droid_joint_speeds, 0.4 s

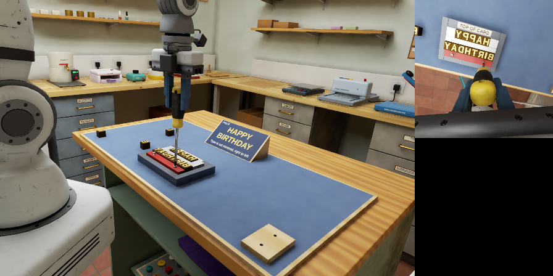R joints 25 -1 130 0 50 -14, 369 -145 204, 0 0 -100, -18 -98 0, 31. Torso joints 542. Base. Camera -251 -420 360, 90 28 -33, 32 -95 5

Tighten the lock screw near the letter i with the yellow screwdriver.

[0.03, -0.01, 0.01, 0.00, -0.01, 2.12, 0.80, 0.000, 0.000, 0.000, 0.000]
